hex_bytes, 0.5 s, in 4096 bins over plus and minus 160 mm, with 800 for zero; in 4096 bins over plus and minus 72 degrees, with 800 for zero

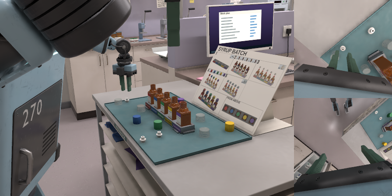R 49 56 554, 0 100 0, 9 0 100, 110. L -121 378 1327, 1 100 0, 87 -1 -50, 26. Base. Camera 457, -2 31 95, 100 5 0

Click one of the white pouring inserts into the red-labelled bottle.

8008008008008008000007FA7FB9F4800800800C42800800800
